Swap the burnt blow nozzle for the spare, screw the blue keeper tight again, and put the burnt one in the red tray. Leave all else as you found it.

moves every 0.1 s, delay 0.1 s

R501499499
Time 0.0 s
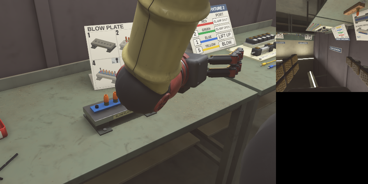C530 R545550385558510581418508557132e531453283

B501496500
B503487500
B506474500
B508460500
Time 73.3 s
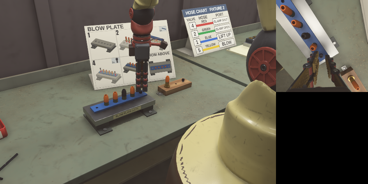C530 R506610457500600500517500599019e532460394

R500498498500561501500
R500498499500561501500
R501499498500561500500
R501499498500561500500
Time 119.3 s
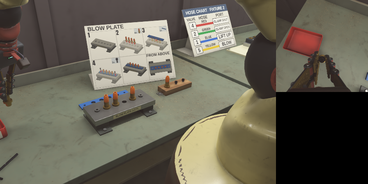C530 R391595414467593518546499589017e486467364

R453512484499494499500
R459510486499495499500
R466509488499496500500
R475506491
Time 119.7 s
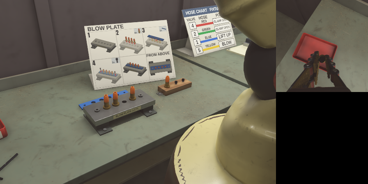C530 R371600409469594514539500592017e475479364

R482504493500498501500
R489501496
R494501498
hold
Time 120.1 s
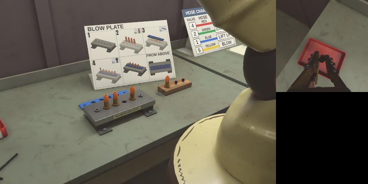C530 R364603406468594513537500593017e471484363

hold
hold
hold
hold
hold
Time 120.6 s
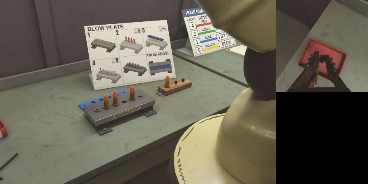C530 R363603406468594513537500593017e471484363

R502497501
hold
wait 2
R502507500
R502516500
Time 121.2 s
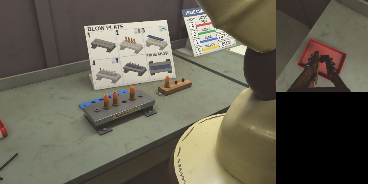C530 R363604406468594513537500593017e471484363

R502526500
R501528500
R502526500
R502519500
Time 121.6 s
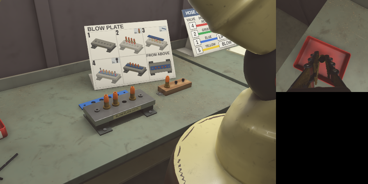C530 R363616406468594513537500593017e468492364

R502511500
R502506500
R502502500
hold
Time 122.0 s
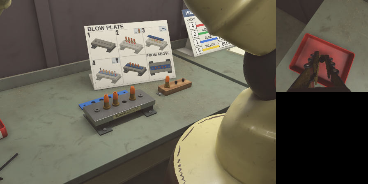C530 R364620406468594513537500593017e467494365

hold
R502499500
R502500500
hold
hold
R502501500500500500515
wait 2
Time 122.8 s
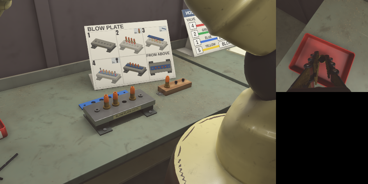C530 R364620406467594513537500593017e467494365

hold
hold
R501496500
hold
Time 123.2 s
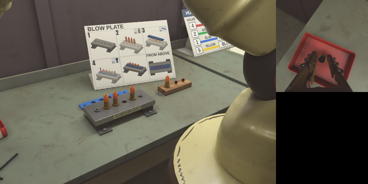C530 R364620406468594513537500593032e467494365

hold
hold
R505489499
R508480498
R510473497
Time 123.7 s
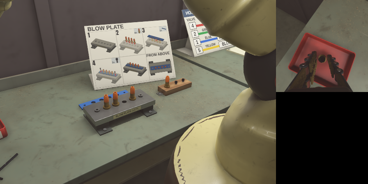C530 R364618406467594513537500593032e469491364

R512474497
R515477500
R519481505500502499500
R529485511499503500500
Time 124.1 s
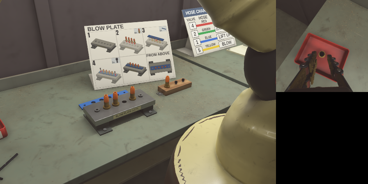C530 R369609405467594513537500593032e473482363

R538486517499504500500
R547487522500506501500
R552488524500507501500
R555490525500508501500
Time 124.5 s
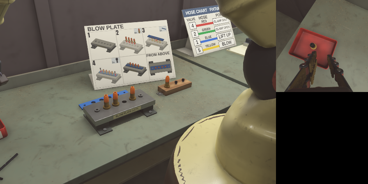C530 R385604412467593515544501590032e484471366

R555492526500509501500
R554494527501509501500
R554494527500510501500
R554494527500510500500
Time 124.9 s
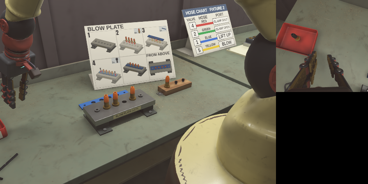C530 R407601422467592520554501584032e496463368

R555494527499511500500
R555495528499511499500
R555496528499511499500
R555496528499511499500
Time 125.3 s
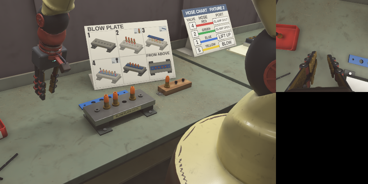C530 R429600432470592523566503575032e507457371

R555496527499512499500
R555496528499512499500
R554497528499512499500
R555497528499512499500
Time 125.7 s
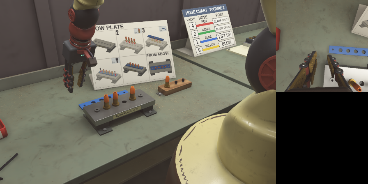C530 R451599442474593527578504563032e517454375

R555497528500512499500
R555497528500512499500
R554498528500512499500
R554498528500512499500
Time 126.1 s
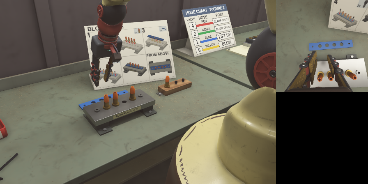C530 R474598453479593529587504549032e527452378

R555498528500511499500
R555498528500511498500
R555498527500511497500
R555499527500510497500
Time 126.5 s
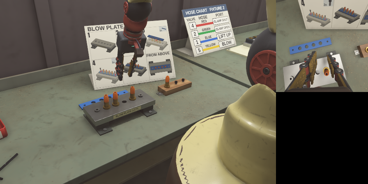C530 R496598464484593532594504535032e536451382

R555499527500510497500
R554499527501509498500
R552499527501508498500
R547499524501506498500
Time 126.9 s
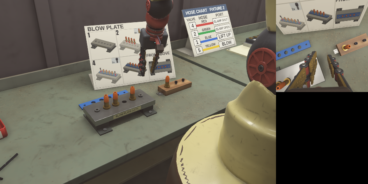C530 R518598474491594533597502523032e544452387

R541499521501505498500
R531500515501504499500
R523500511
R515500507501502500500
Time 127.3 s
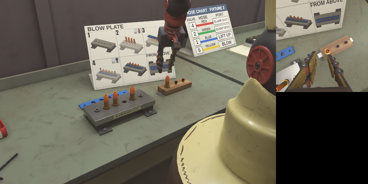C530 R533599482494594534599501517032e549454391

R509499503
R504499501
hold
hold
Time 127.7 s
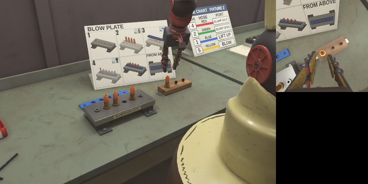C530 R536599483494594535599501515032e550454392

hold
R501498498
hold
R501502499
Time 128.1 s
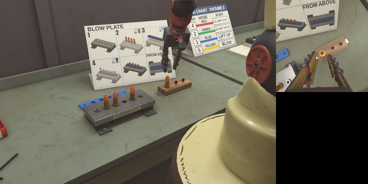C530 R537599483494594535599500515032e550454392

R500508502
R500517504
R500522505
R500525505
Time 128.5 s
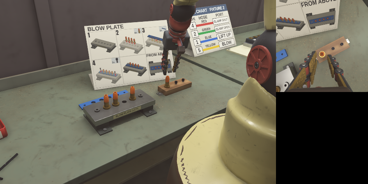C530 R536606485494594534599500515032e550459396

R500523506
R499520506
R499516504
R499510503
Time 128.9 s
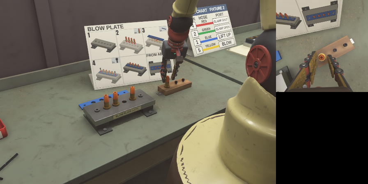C530 R536615488494594534599500515032e549465402

R500506501
hold
R501500499
hold
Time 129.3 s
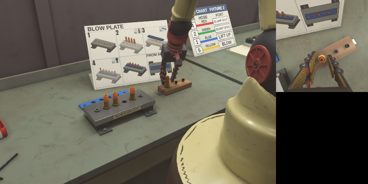C530 R536617489494594535599500515032e549467404

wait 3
R500498498
R499498497
hold
hold
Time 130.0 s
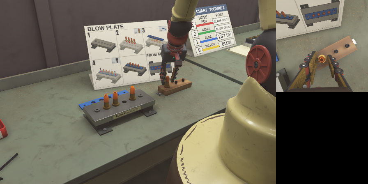C530 R536617488494594535599500515032e549467404

hold
R501498498500500500477
hold
hold
R500498499
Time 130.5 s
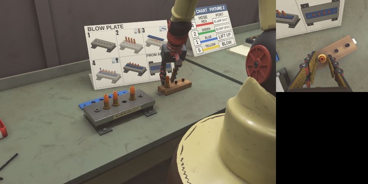C530 R536617488494594535599500515032e549467404

hold
hold
hold
hold
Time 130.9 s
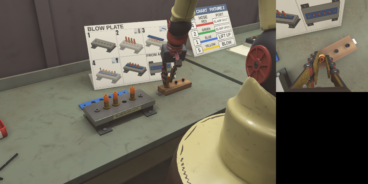C530 R536617488494594535599500515017e548467404

hold
hold
hold
hold
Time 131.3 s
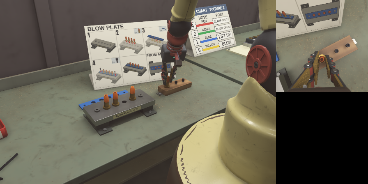C530 R536617488494594535599500515016e548467404

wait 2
R501490499
R500483498
R499476498500499500500
R498474495500498500500
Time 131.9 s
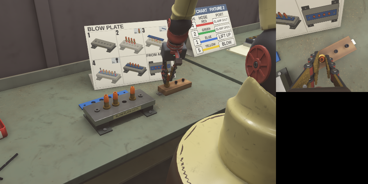C530 R536614488494594535599500515016e549464401

R492468491501497500500
R485464484501495499500
R476463475501493499500
R469466467501491499500
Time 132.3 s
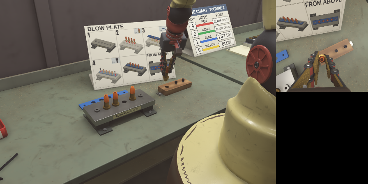C530 R531601484493593536598499521016e547454391

R464471462500489499500
R462476460499488499500
R460481459499487499500
R460485459499487499500
